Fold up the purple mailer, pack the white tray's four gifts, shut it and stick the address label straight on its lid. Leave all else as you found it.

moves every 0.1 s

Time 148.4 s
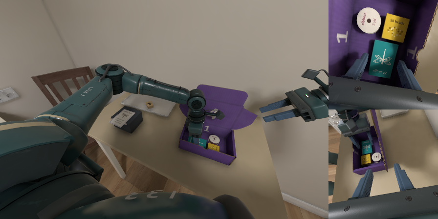C539 R592568327435571527539500592046e623530237 L539604327520598492462500407064e455538339

L496456502500499501500
L479464507500497501500
L461478511500496500500
L450489515500494500500e448495494
L447495517500493500500e447498490
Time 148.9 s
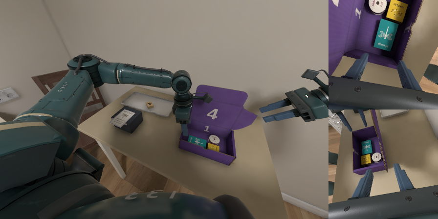C539 R592568327435571527539500592046e623530237 L522590332520598494469501405064e439531338

L447499520500493500500e448501486
L449500524500492500500e451503483
L455500533500489501500
L461501540500487501500
L468502547500486501500
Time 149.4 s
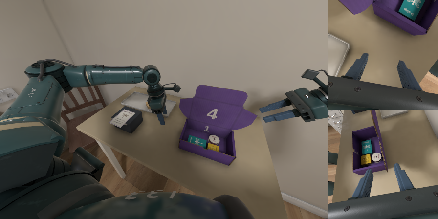C539 R592568327435571527539500592046e623530237 L498590349521598498488501401064e415533330

L474503551500486500500
L477503554500485500500
L477503554500484501500e502499501
L477503554501484501500e507498504
L477503554501485500500e509499505
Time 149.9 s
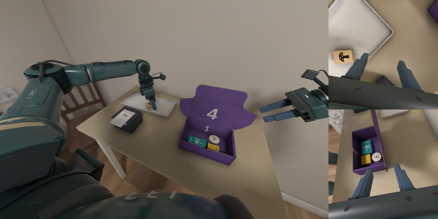C539 R592568327435571527539500592046e623530237 L485592378521598503516500401064e414534330

L477503554501485500500
L478503552501485501500
L482502544501487501500
L486502534501490500500
L492501520501494500500
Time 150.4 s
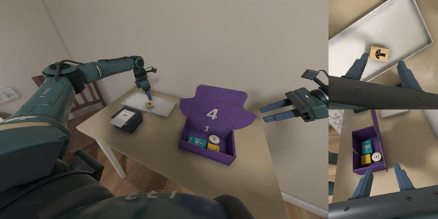C539 R592568327435571527539500592046e623530237 L475593400520598508538500408064e422535333

hold
hold
hold
L501509500500500500509
L501518501500499500500
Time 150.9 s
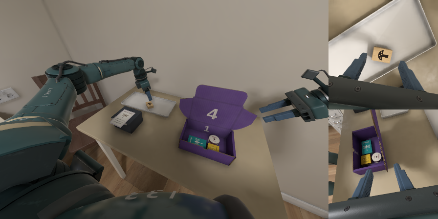C539 R592568327435571527539500592046e623530237 L475595401519598509539500408073e423536334

L501525501500498500500
L501528500500498500500
L501527500
L500524500e504507502
L500519500e503504501
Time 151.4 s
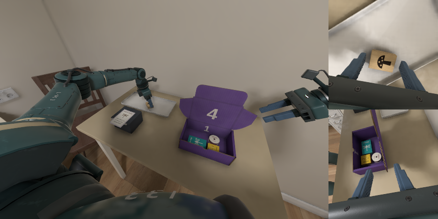C539 R592568327435571527539500592046e623530237 L475609401519598509541500409073e425541334

L500515499
L500508500
hold
L500500500
hold
L499500500500500500497
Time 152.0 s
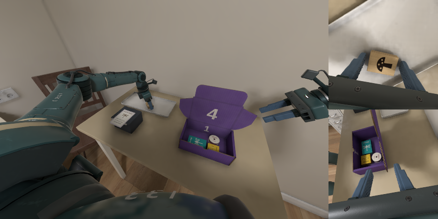C539 R592568327435571527539500592046e623530237 L475612401519598509541500409073e425542335

hold
L500500500500500500497
L500500500500500500497
L500500500500500500497
L500500500500500500497
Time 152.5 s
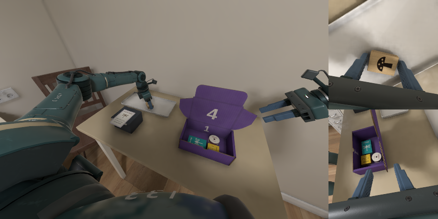C539 R592568327435571527539500592046e623530237 L475612401519598509541500409064e425542335

L500500500500500500497
L500500500500500500497
L500500500500500500497
L500500500500500500497
L500500500500500500497
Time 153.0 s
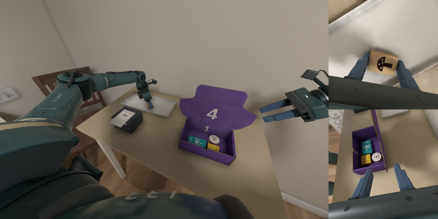C539 R592568327435571527539500592046e623530237 L475612401519598509541500409056e425542335

L500500500500500500497
L500500500500500500497
L500500500500500500497
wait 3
L500500500500500500497
hold
hold
L500488500
L501475498500499500500
L506465490500497500500
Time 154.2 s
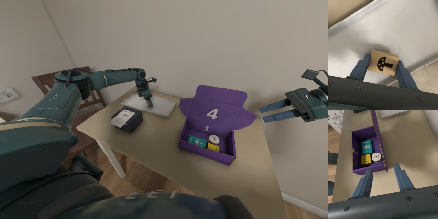C539 R592568327435571527539500592046e623530237 L475607401519598509541500409054e424540334

L511466478500494500500
L517475465500489500500
L521487455499486500500e484489492
L523493451499485500500e487491493
L524494451499485500500e491494495
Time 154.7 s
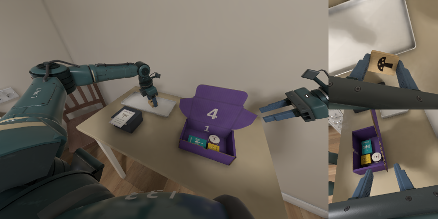C539 R592568327435571527539500592046e623530237 L484595382516598513559501419054e416534330

L524494450499485499500e497495498
L523494450499485500500e501495500
L523494451499485500500e507495503
L525494452499486500500e514492506
L530495456499486500500
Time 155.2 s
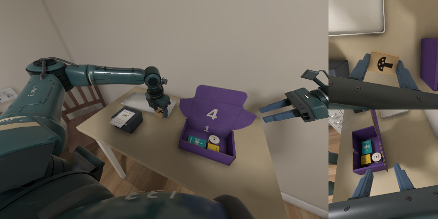C539 R592568327435571527539500592046e623530237 L497592356513598517578501438054e417531331

L536497461499486500500
L544498471499488500500
L549499481499490500500
L553500490500492499500e555495511
L554502494500494500500e556497507
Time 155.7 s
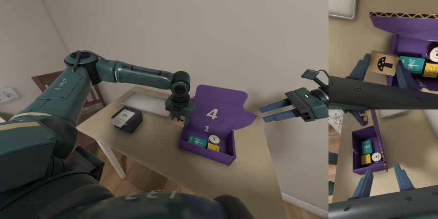C539 R592568327435571527539500592046e623530237 L521591343509598519589501455054e442528338

L554503496500494500500e558498502
L551507497500494500500
L534520498
L516535499500499499500
L504541500
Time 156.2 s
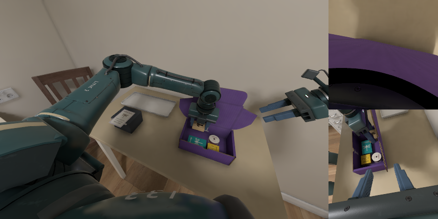C539 R592568327435571527539500592046e623530237 L542599341507598520593501462054e465532338

L500538500
L499526500
L500515500e501505500
L500506500
hold
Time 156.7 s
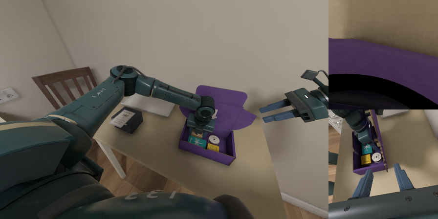C539 R592568327435571527539500592046e623530237 L542612341508598520593500462054e466539338

hold
hold
L500500500500500500510
L500497500
L499487500
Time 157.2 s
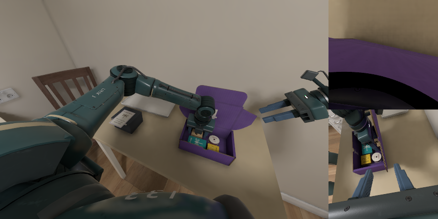C539 R592569327435571527539500592046e623530237 L542611341508598520593501462064e466538338

L499476499
L499465498
L498458498500501500500e493476499
L489461501501507497500
L479470504502514495500
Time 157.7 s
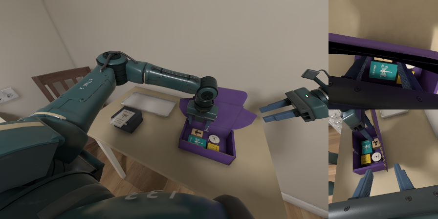C539 R592568327435571527539500592046e622530237 L538592341512597520590498455064e460529338

L472481507503518493500
L470489508503520492500
L469492508503522491500
L468492507503522491500
L468492508504521492500
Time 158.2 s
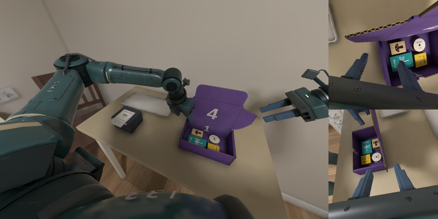C539 R592568327435571527539500592046e623530237 L522586345534592517565490425064e432530336

L468492508504521492500
L468492507504522492500
L469492507503522491500
L473490508504522491500
L478490509504522492500e475503482
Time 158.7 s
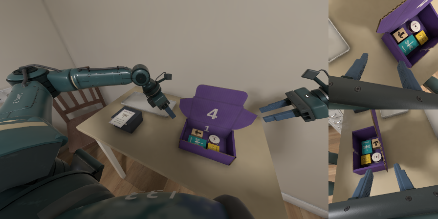C539 R592568327435571527539500592046e623530237 L506581349553585506529488405064e407535325

L487488510504522492500
L495486512504522492500
L505486513504522492500
L514484514504522491500
L521482515504522492500
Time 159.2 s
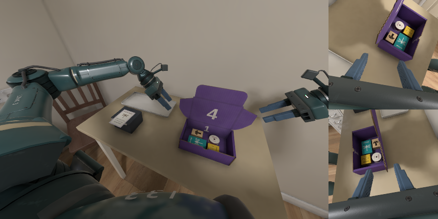C539 R592568327435571527539500592046e623530237 L507574355564576487487493401064e406537324

L524482515504521492500
L522484513504518493500
L517488510503514494500
L510493505502508497500
hold
